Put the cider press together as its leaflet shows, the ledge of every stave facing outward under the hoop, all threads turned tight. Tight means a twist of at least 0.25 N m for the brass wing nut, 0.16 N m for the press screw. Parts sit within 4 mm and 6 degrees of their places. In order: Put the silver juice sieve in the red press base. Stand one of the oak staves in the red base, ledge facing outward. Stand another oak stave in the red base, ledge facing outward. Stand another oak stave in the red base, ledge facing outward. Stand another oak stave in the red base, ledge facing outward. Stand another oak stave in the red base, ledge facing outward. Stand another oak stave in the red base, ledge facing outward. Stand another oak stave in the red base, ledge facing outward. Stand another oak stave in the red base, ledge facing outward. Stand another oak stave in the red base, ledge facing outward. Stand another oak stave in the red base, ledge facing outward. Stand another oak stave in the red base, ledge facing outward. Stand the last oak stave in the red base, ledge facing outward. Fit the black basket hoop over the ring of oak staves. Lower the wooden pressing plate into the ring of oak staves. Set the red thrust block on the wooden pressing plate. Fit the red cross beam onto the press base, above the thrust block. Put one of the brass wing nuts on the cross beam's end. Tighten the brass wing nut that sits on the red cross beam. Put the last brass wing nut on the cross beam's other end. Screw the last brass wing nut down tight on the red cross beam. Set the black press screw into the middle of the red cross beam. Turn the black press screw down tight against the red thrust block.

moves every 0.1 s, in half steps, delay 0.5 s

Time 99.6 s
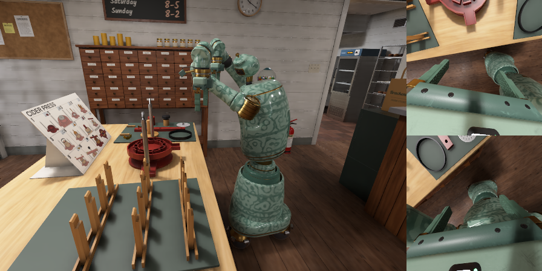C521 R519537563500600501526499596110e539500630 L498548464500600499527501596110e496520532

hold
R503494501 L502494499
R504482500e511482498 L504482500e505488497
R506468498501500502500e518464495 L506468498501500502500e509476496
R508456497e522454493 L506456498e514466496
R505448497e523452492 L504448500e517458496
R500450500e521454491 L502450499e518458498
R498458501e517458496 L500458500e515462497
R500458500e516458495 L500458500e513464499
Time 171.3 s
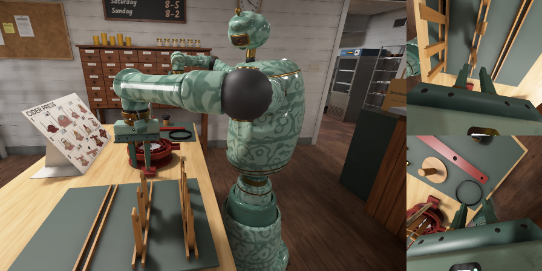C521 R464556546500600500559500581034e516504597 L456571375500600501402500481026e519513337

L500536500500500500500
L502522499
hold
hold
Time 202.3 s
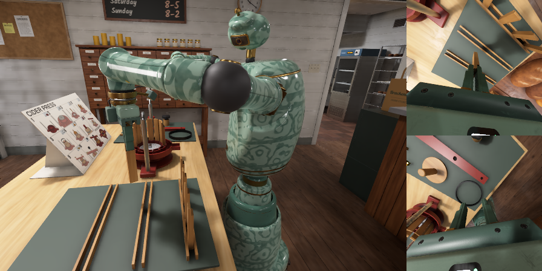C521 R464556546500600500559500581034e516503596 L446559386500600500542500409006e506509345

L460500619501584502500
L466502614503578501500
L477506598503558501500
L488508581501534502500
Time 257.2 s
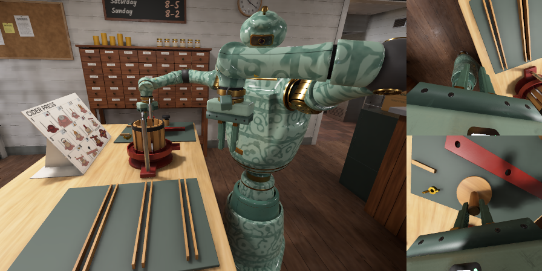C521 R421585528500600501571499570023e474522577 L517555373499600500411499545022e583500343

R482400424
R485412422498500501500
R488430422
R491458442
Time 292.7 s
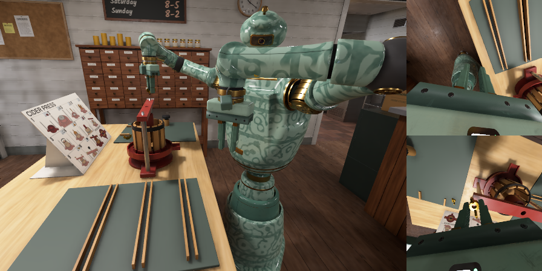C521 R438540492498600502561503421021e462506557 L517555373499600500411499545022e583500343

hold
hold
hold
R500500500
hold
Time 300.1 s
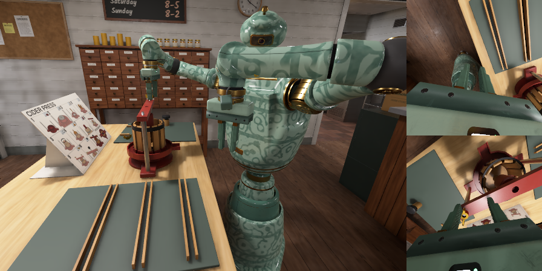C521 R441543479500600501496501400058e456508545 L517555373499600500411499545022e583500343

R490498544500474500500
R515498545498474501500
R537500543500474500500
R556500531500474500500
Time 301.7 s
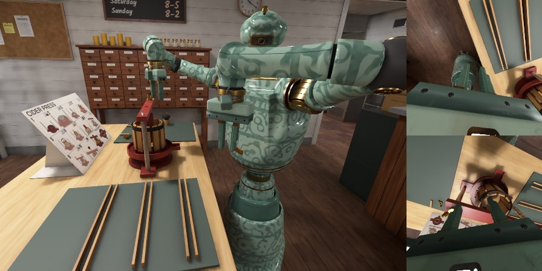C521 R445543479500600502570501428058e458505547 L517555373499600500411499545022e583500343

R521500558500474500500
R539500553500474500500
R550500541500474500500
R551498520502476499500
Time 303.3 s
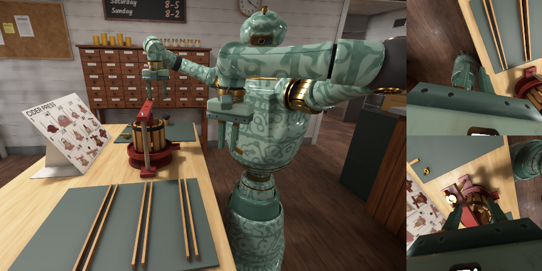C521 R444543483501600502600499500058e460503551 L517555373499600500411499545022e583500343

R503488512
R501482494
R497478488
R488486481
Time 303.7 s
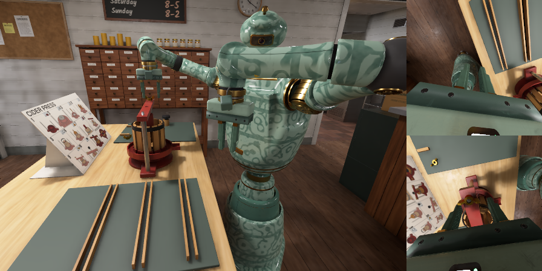C521 R438543491500600501598500521058e463505559 L517555373499600500411499545022e584500343

R482496476
R488500481
hold
hold
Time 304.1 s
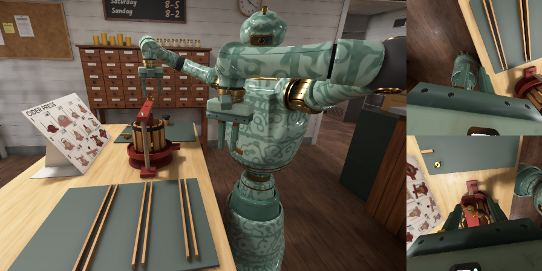C521 R438541494500600500597500525058e464503559 L517555373499600500411499545022e583500343

hold
R501514502501500502500
R502528503
R502530503
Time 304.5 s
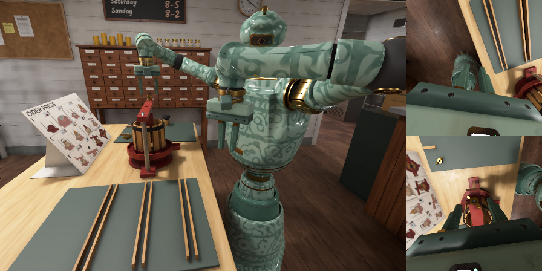C521 R435540490501600501597499525058e462502555 L517555373499600500411499545022e583500343

R502524503498502501500
R501514502
R500504500
hold
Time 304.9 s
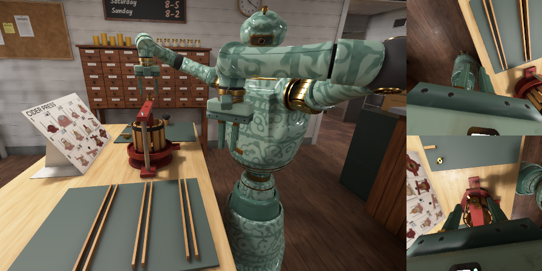C521 R435542490500600501597500525058e462503556 L517555373499600500411499545022e583500343

R501500502500500500460
R501500502500500500460
R502498499500500500460
R502498499500500500472
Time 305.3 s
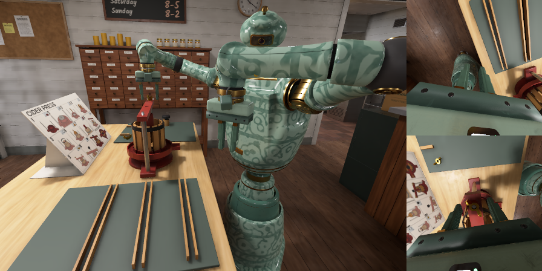C521 R435546491499600501597500524058e462505557 L517555373499600500411499545022e583500343

hold
hold
hold
hold
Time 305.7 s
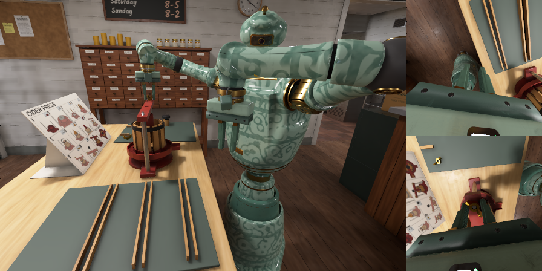C521 R435546491499600501597500524021e462505557 L517555373499600500411499545022e583500343

R502498499500538500500
R502498499500576500500
R502498499500588500500
R500498500498588501500
R500498500498588501500
R500498500500588500500
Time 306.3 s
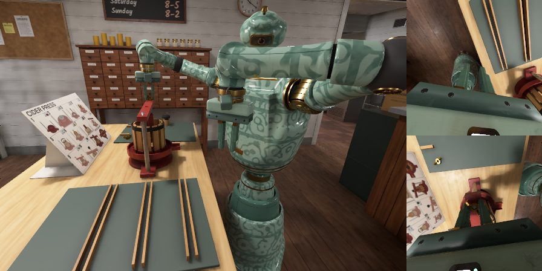C521 R435546491499600501599500513020e462506557 L517555373499600500411499545022e583500343

R498498501500590500500
R498498501498586501500
R498498501498564501500
R498498501500538500500
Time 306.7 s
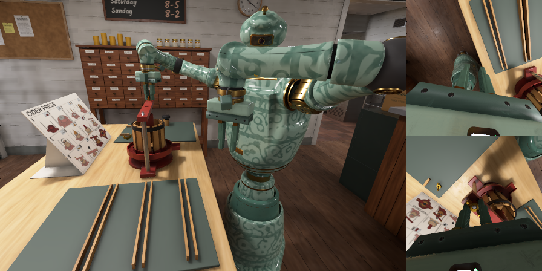C521 R435547490499600501585501448020e461508556 L517555373499600500411499545022e583500343

R498498501500528500500
R498498501500526500500
R497498502501526502500e503492501
R498498504501526502500
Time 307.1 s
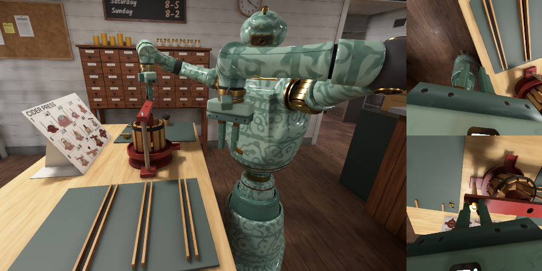C521 R436547490500600501541501409020e460510556 L517555373499600500411499545022e583500343

R498498504501526502500
R498498504500526500500
R498498504500526500500
R498498504501528502500
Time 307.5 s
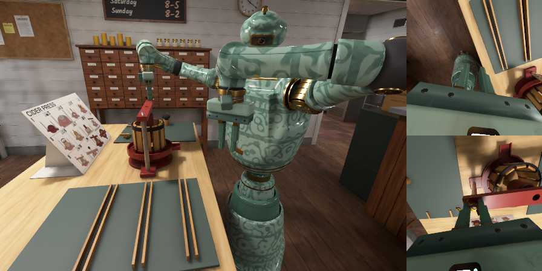C521 R436547490500600501521501402020e460509556 L517555373499600500411499545022e583500343

R498498504501528502500
R498498504501526502500
R498498504500522500500
R501500502500500500500
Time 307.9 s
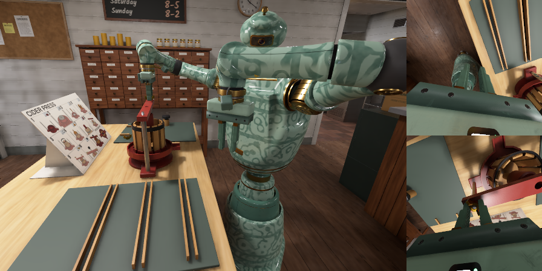C521 R436547490500600501502501400020e460510556 L517555373499600500411499545022e584500343

hold
hold
hold
hold
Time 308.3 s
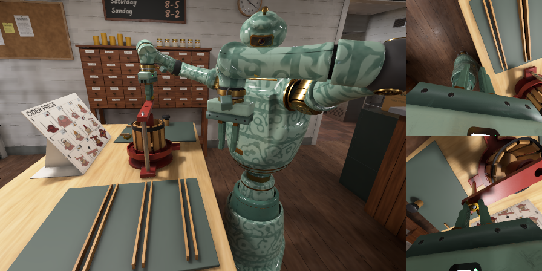C521 R435547490500600501484501401020e460510556 L517555373499600500411499545022e583500343

R501500502500500500526
hold
hold
hold
R501498502
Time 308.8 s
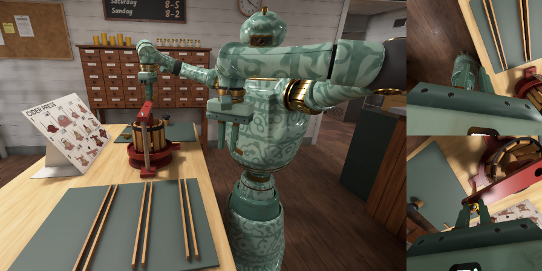C521 R435547490499600501487501401020e460510556 L517555373499600500411499545022e583500343

R498476504500498500500
R492446505500496500500
R464448521500488500500
R425474543500476500500
R401498557500470500500
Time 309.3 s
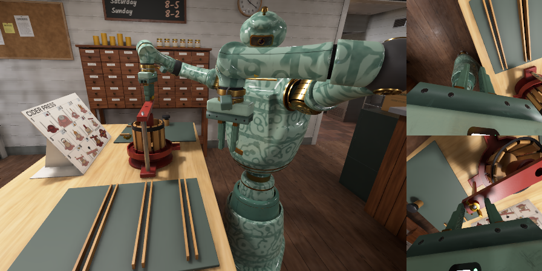C521 R435546491500600501488501401046e460510556 L517555373499600500411499545022e583500343

R394514561500468500500
R404540554500464500500
R420570546501462502500
R439596534501464502500
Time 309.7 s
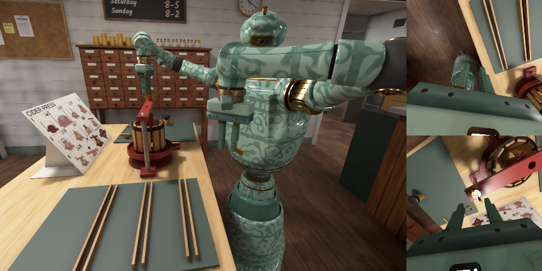C521 R427538495500600501497501400046e461505555 L517555373499600500411499545022e583500343

R457610525501466502500
R469616518499468503500
R472618516499468503500
R473620517499468503500
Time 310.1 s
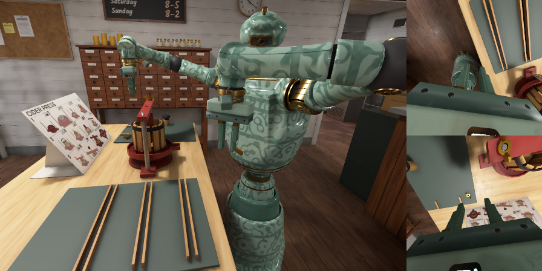C521 R405549508501600501527500404046e459507553 L517555373499600500411499545022e583500343

R475620516498468501500
R480604513500476500500
R488582508501486502500
R495550503499492503500
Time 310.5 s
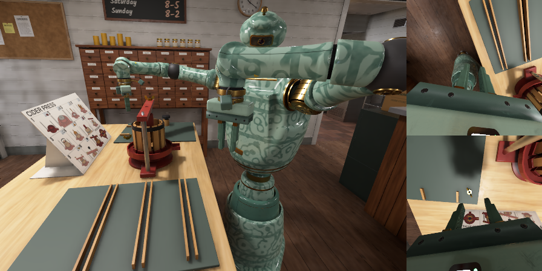C521 R398571512501600501547501412046e457517553 L517555373499600500411499545022e583500343

hold
R500502500
hold
hold
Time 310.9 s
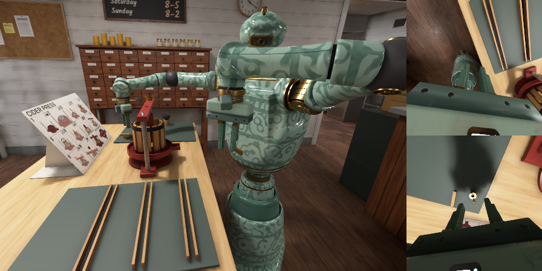C521 R394594515502600502563500422046e455527549 L517555373499600500411499545022e583500343

hold
R500524500500504500500
R498548501500508500500
R498554501500506500500
R500546500
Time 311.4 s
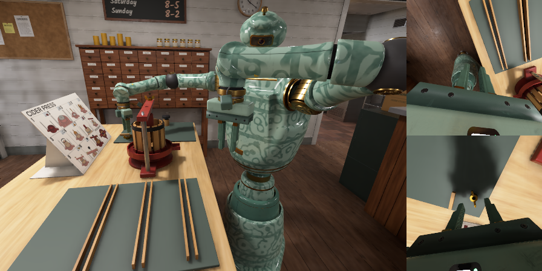C521 R393596515501600501564500423046e455528549 L517555373499600500411499545022e583500343

R500526500
hold
hold
R502498499501500502460
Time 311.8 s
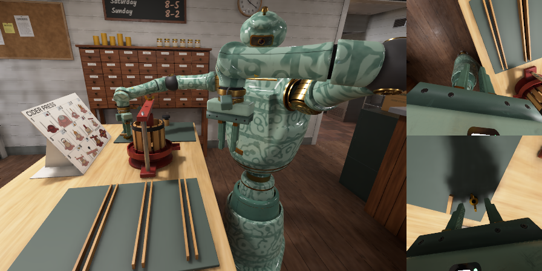C521 R393604515501600501561500421046e455532547 L517555373499600500411499545022e583500343

R500498500500500500460
R501498502500500500460
hold
hold
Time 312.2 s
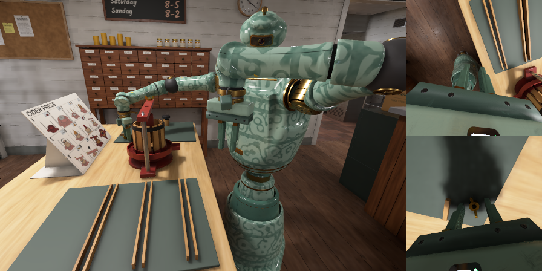C521 R393608515501600501561500421046e455534547 L517555373499600500411499545022e583500343

R500498500500500500462
hold
hold
hold
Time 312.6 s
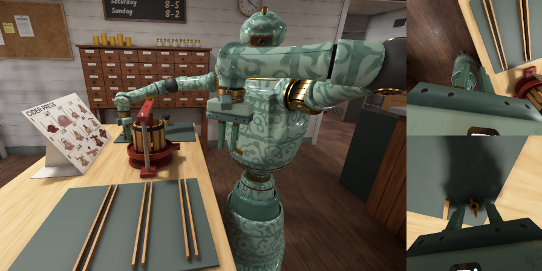C521 R393608515501600501561501421038e455534547 L517555373499600500411499545022e583500343

hold
R502466499
R505430497
R515406483
R524394468
R529390456
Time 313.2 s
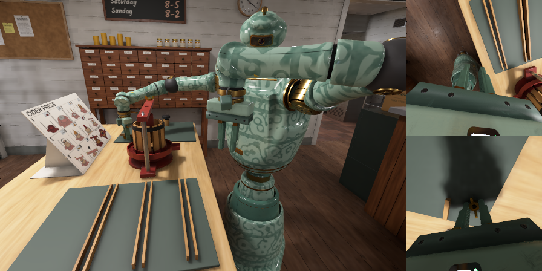C521 R393608515501600501561501421021e455534547 L517555373499600500411499545022e583500343

R534390452
R534390450
R534390450499500498500
R534390450
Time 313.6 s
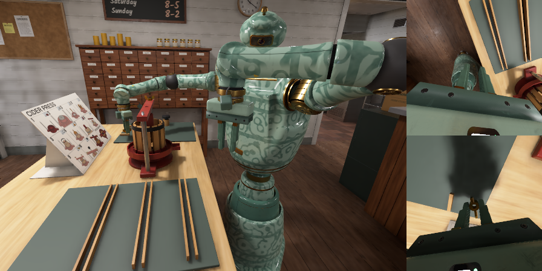C521 R395592512500600501561501421021e456525550 L517555373499600500411499545022e583500343

R538392447
R541400438
R546414428
R556436414
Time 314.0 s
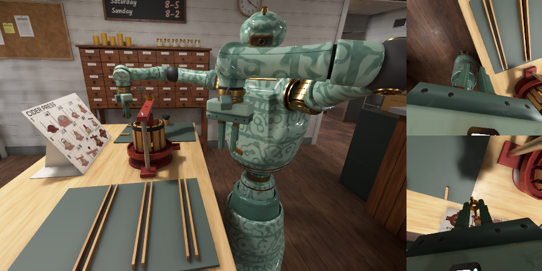C521 R401568501500600501560501420021e456515549 L517555373499600500411499545022e583500343

R563460405
R567482400
R567494397
R567498397
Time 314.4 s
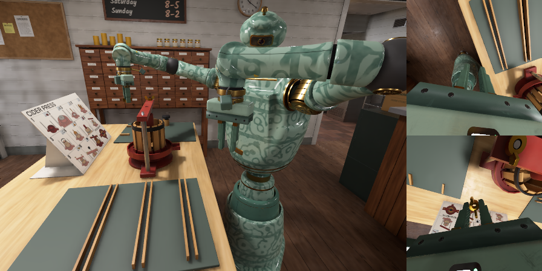C521 R410545488500600501560501420021e456504541 L517555373499600500411499545022e583500343

R567498397
R569500396
R567500397
R567498397
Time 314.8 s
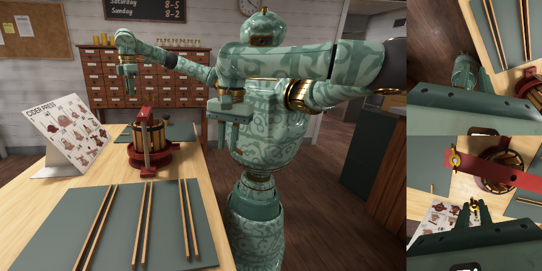C521 R423538467500600501560501420021e455500528 L517555373499600500411499545022e583500343

R565502401
R548512426
R527522457
R510518482
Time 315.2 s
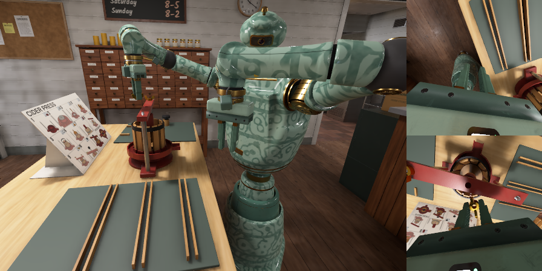C521 R438538444500600501560501420021e455499510 L517555373499600500411499545022e583500343

hold
R503498501
hold
hold
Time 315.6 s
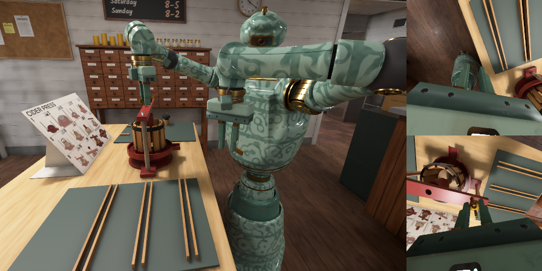C521 R450540425500600501560501420021e458500495 L517555372499600500411499545022e583500343

R496500500
R491500501
R490500499
R490500499
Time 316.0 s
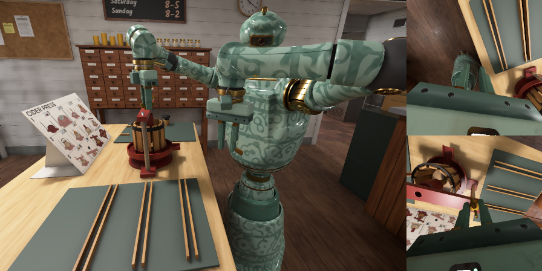C521 R451542424500600501560500420021e458501495 L517555373499600500411499545022e583500343

R490500499
R490500499502500499500
R491498501
R493500500
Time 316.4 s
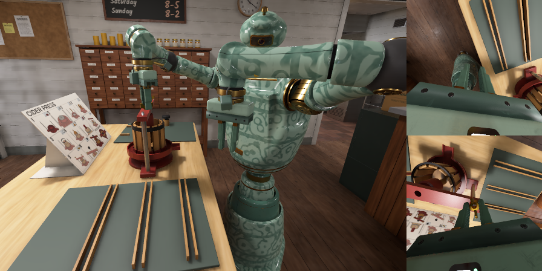C521 R450542424500600501560500420021e458501494 L517555373499600500411499545022e583500343

R496504500
R500508500
R500508500
R500508500
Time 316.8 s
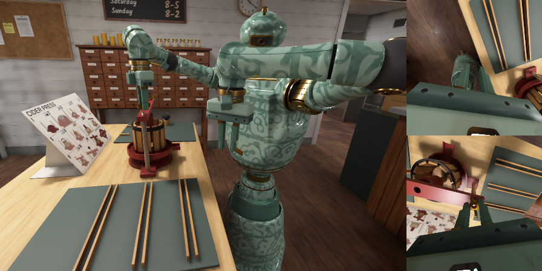C521 R447542424501600501560501420021e459501493 L517555373499600500411499545022e583500343

R501510502
R501508502
R501504502
hold
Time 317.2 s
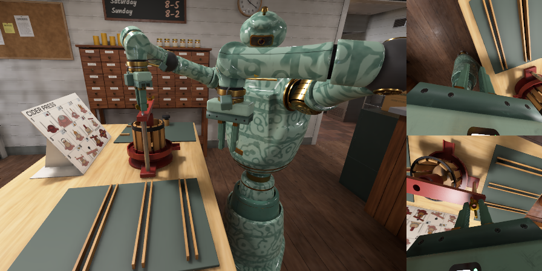C521 R446543423501600501560501420021e459502493 L517555373499600500411499545022e583500343

R500498500
hold
hold
hold
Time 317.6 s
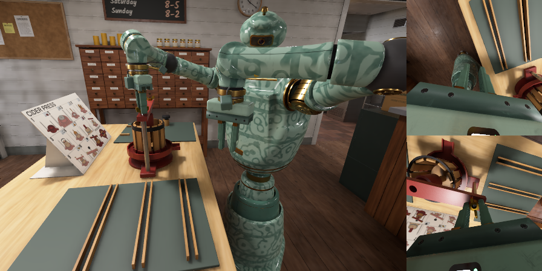C521 R446545423501600501560501420021e458503493 L517555373499600500411499545022e583500343

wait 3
R500500500
R500500500500508500500
R500500500500544500500
R502502499500582500500
R503502501500598500500
R503502501502602499500
R502502499502604499500
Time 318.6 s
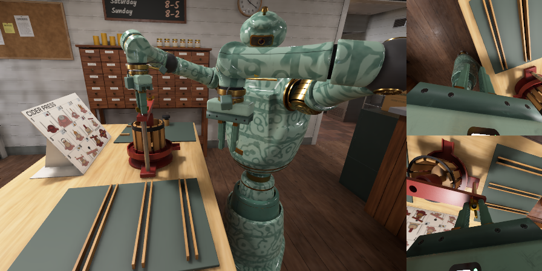C521 R446545423501600502559501419021e458503493 L517555373499600500411499545022e583500343

R502502499499604498500
R502502499499602498500
R502502499502594499537e497522495
R502502499502560499500
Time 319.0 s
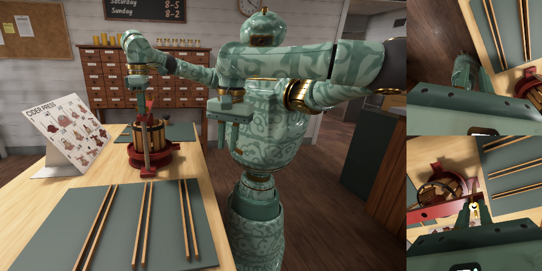C521 R446545423501600501494501400021e458505493 L517555373499600500411499545022e583500343

hold
hold
R501496502
R501488502501500502500
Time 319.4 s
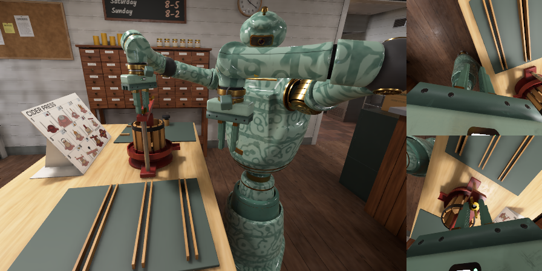C521 R446545423501600500426500432035e457509493 L517555373499600500411499545022e583500343

R500482500502500503500
R493484493
R488490489
R490496492
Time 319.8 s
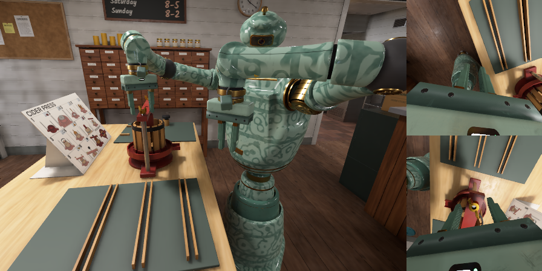C521 R446545423501600500420501440058e457509493 L517555373499600500411499545022e583500343

R496498498498500501500
hold
hold
R512500474500488500500
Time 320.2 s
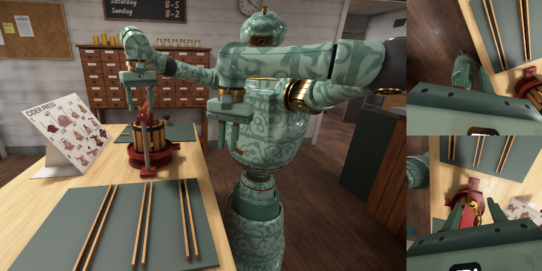C521 R444542422500600501420501440058e458506490 L517555373499600500411499545022e583500343

R517500449500478500500
R507500444500474500500
R486500456500474500500
R469498477498474501500
